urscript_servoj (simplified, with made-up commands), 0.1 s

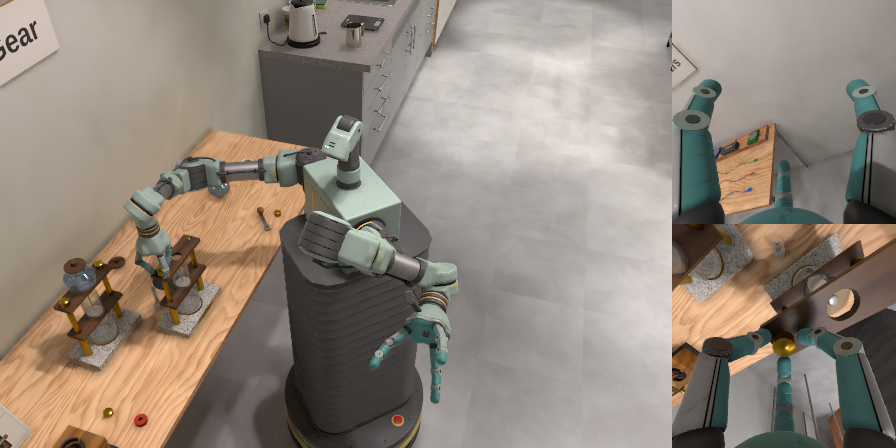R joints 87 28 -70 83 138 -138 -54, 560 -164 272, 0 0 -100, -94 33 0, 35, tips 0 -25 147, 22 13 146, -22 13 147. L joints 139 17 66 144 0 -138 16, 202 626 544, 69 72 -7, 72 -69 0, 142, tips 0 82 147, 71 -41 147, -71 -41 147. Torso joints 371. Base. Camera 619 1147 1500, -33 -68 -66, -90 44 -1
right: servoj([1.5153, 0.4858, -1.2169, 1.4543, 2.4002, -2.4149, -0.9408])
right: rq_move(193)
right: set_thumb([0.000, -0.025, 0.147])
right: set_index([0.022, 0.013, 0.146])
right: set_middle([-0.022, 0.013, 0.147])
left: servoj([2.4249, 0.3017, 1.1538, 2.5055, 0.0082, -2.4039, 0.2760])
left: rq_move(0)
left: set_thumb([0.000, 0.082, 0.147])
left: set_index([0.071, -0.041, 0.147])
left: set_middle([-0.071, -0.041, 0.147])
set_torso([0.371])
set_base([0.000, 0.000, 0.0000])

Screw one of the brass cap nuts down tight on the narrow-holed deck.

right: servoj([1.4830, 0.4767, -1.1709, 1.4541, 2.4085, -2.4725, -1.4532])
right: rq_move(203)
right: set_thumb([0.000, -0.020, 0.147])
right: set_index([0.019, 0.011, 0.146])
right: set_middle([-0.018, 0.011, 0.147])
left: servoj([2.4270, 0.3076, 1.1632, 2.5112, 0.0171, -2.4099, 0.2674])
set_torso([0.374])
set_base([0.000, 0.000, -0.0001])
